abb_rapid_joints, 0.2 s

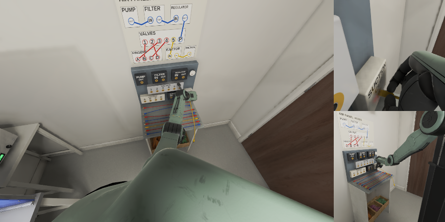R joints 78 47 40 -30 -47 90, 196 -830 872, 32 -43 -84, -81 -59 0, 0, tips 20 44 129, 25 67 132, 8 54 76, -14 52 68. Torso joints 652. Base. Head -65 52. Camera 60 -68 1625, 26 -56 -79, -91 -42 0
MoveAbsJ [78.3,46.7,39.5,-30.3,-47.2,89.8], vmax, fine, tool0;
g_MoveTo 0.0;
Set_thumb [20.4,43.7,128.8];
Set_index [24.6,67.3,132.1];
Set_middle [8.0,53.7,75.9];
Set_ring [-13.6,51.9,67.7];
Set_torso [651.5];
Set_base [0.0,0.0,0.0];
Set_head [-65.5,51.9];

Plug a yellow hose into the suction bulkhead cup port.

MoveAbsJ [77.9,48.1,37.0,-31.1,-45.8,91.1], vmax, fine, tool0;
Set_thumb [25.4,65.9,115.8];
Set_index [29.4,44.2,115.1];
Set_middle [8.0,53.2,76.2];
Set_ring [-13.6,52.0,67.7];
Set_head [-65.4,52.0];
